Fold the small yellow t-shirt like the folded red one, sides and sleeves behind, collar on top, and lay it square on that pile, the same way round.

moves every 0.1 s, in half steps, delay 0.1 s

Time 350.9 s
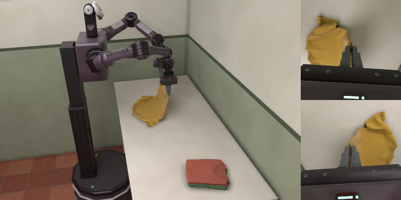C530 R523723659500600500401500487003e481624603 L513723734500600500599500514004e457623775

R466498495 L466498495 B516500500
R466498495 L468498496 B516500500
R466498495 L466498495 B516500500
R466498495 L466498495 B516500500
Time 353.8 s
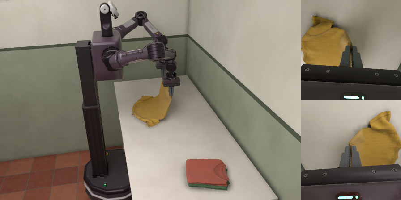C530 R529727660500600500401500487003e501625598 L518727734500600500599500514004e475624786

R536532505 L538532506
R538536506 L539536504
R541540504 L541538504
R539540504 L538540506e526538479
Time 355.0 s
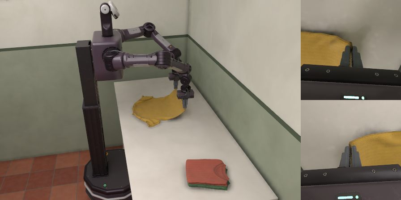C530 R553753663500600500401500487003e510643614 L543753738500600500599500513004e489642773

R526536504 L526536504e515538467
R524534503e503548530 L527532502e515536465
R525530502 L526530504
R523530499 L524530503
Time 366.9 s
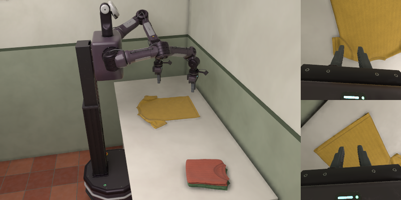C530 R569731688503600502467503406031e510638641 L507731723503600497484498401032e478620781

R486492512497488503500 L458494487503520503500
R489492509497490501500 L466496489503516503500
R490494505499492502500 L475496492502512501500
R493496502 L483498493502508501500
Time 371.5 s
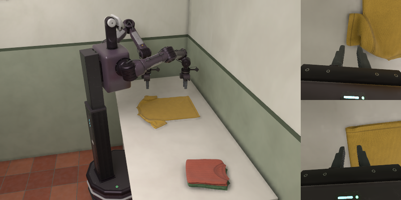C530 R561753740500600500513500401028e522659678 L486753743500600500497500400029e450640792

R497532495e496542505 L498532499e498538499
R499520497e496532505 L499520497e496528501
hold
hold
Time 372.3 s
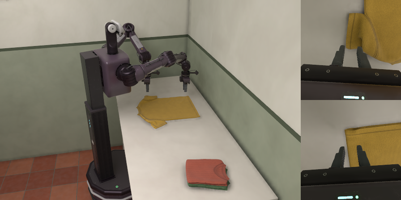C530 R561759740500600500513500401028e522666678 L486759743500600500497500400029e449648792

R497506495 L499506497
R497510495 L497510497
R499514496 L497514497
R500518494 L497518497
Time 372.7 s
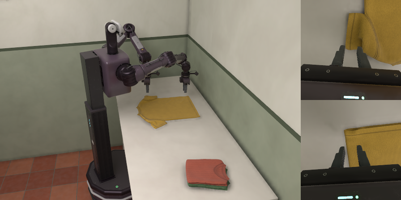C530 R561761739500600500513500401028e523667678 L486761743500600500497500400029e450648792

R498522493 L497522497
R498522493 L495522496
R497522495 L497522497
R497522495 L499520497
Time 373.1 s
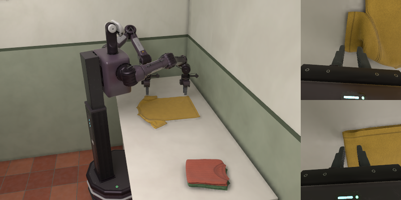C530 R561766739500600500513500401028e523670678 L485766742500600500497500400029e452651792

R497522495 L497520497
R499520496e498528508 L497520497
R499520496500498500497e499530510 L497522497500498500500
R497518495e495524509 L498520499
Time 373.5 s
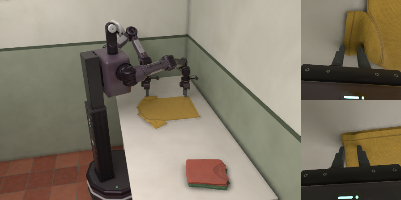C530 R561771738500600500513500401028e523674678 L485771742500600500497500400029e454655791

R497514497 L500514500e505522504
R497510497 L499510497e501524509
R499506497 L499506497e499520508
Le501516503
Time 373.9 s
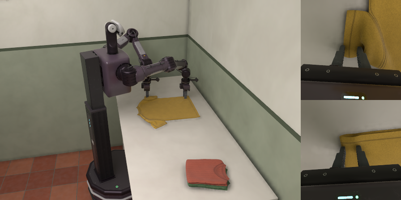C530 R562774738500600500514500401025e523676679 L485774742500600500498500400029e455658792

hold
hold
R497502497500500500495 L498504499500500500492
hold
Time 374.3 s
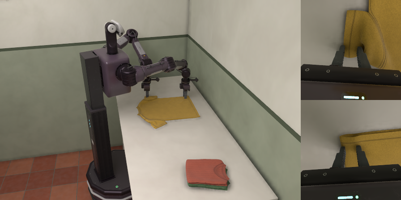C530 R562774738500600500514500401025e523677679 L485774742500600500498500400029e455660793

hold
hold
hold
hold
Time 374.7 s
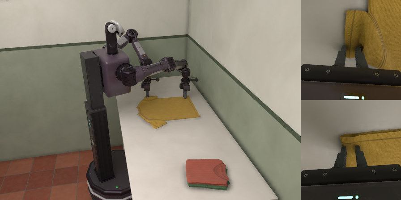C530 R562774738500600500513500401020e523677679 L485774742500600499498499400021e454660793

R497502497500500500496 L498504499502500501496
hold
hold
R497502497500500500495 L497504501502500501494
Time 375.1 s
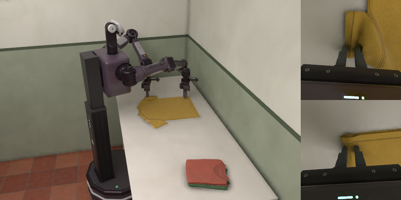C530 R562774738500600500513500401016e523677679 L485774742500600500498500400017e455660793

hold
hold
R497504497500500500494 L497504501500500500494
R497504497500500500494 L497504501500500500494
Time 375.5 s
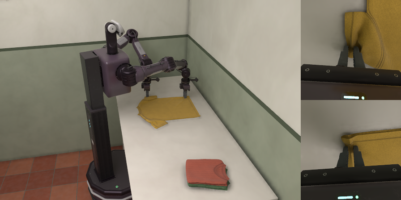C530 R562774738500600500513500401006e523677679 L485774742500600500498500400005e455660793

R496504499
hold
hold
R496504499500500500490
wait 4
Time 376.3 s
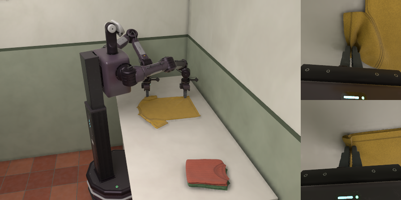C530 R562774738500600500513500401005e523677679 L485774742500600499498499400004e454660793

hold
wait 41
R497502497 L498500499
L498496499
R497498497 L498488499502498501500
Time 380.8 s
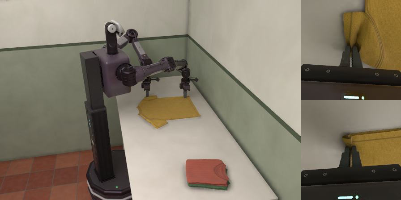C530 R562774738500600500513500401004e523677679 L485773742500600499498499400004e454660793

R497494497 L498478499503496499500
R497490497 L500468500501494498500
R495486494 L501460498500494500500
R496484492 L501458496500494500500
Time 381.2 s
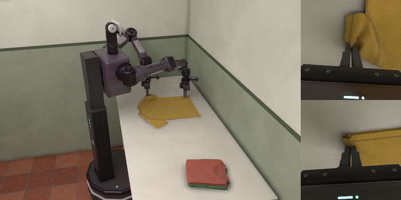C530 R562772738500600500513500401004e523676678 L485768742500600500501500400004e453657794

R499484491 L506456495500492500500
R499484489 L506456495500492500500
R498486487 L507458492500492500500
R498486487 L506460487500492500500e497474489
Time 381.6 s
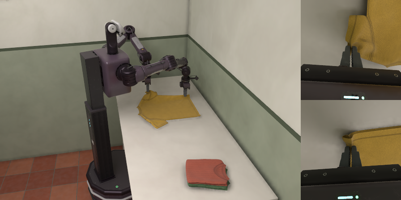C530 R562769737500600500513500401004e524673676 L486759742500600500507500400004e450653794

R498486487 L505462483500492500500e500474485
R498486487 L507464479502492501500e506484487
R500488485500498500500 L506466475499492502500e511492485
R500488485 L506470468499492502500e514488483
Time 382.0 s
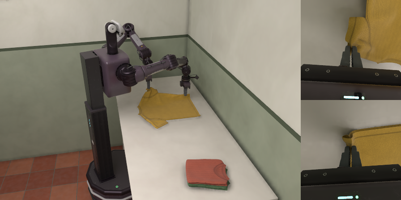C530 R562766734500600500514500401004e526671673 L488751738500600500513500401004e449648792

R499490485 L505474464500492500500
R499490485 L503476459500494500500
R499490483 L503478459500492500500
R501492484 L503482457500492500500
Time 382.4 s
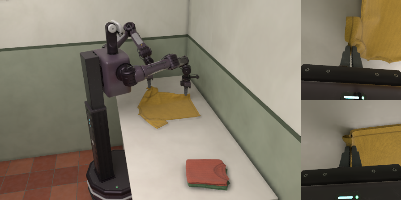C530 R562764732500600500514500401004e527669670 L489745730500600500518500402004e452645788

R500494485 L506484456500492500500
R499494485 L504488453500492500500
R499494485 L504492455500492500500
R499496485 L504496455501492498500
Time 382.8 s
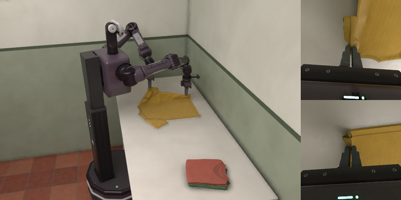C530 R563763728500600500514500401004e529667667 L491742720500600500525500403004e458644781

R499496485 L504498455501492498500
R499498485 L504502455500492500500
R500498485 L504506455498494499500
R500500485 L503508457498494499500e522502465
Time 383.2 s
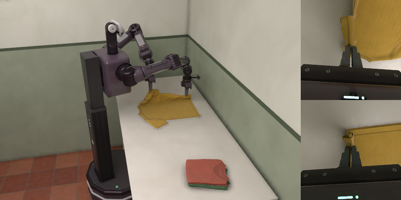C530 R563763725500600500514500401004e530666664 L492742711500600500530500405004e464644774

R500502487 L503510459500492500500e524506464
R497502489 L503514459500492500500e525514466
R497504489 L502518461498492499500
R499504489 L503520465500492500500
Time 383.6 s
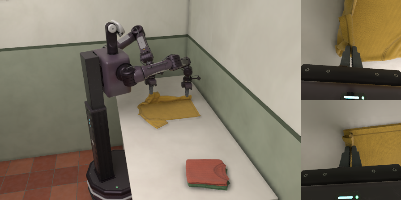C530 R563764723500600500514500401004e530666661 L494745701500600500536500407004e469646766

R499504491 L502522467500492500500
R499506491 L502526467501492498500
R499506491500498500500 L503528471499492497500
R498506493 L500528475498492499500
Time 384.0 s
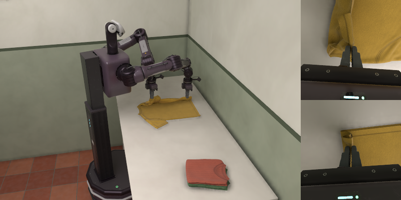C530 R564765721500600500515500401004e531667659 L495751694500600500541500409004e474650759

R497506495 L500524479500494500500
R497506497 L499520485500496500500
R497504497 L499516489500496500500
L498512493
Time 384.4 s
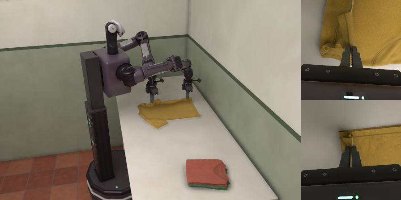C530 R564767720500600500515500401004e532667658 L495756690500600500545500411004e477654754

R496500499 L499506497501498498500
L498502499
hold
R497498501
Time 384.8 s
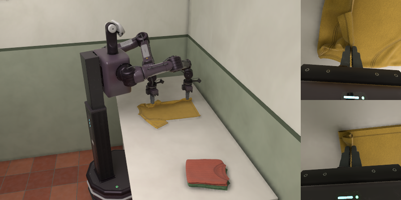C530 R564767720500600500515500401004e532668658 L495758689500600501546500411004e478655753

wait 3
R497498501 L497498503
R497498503 L494498505
hold
hold
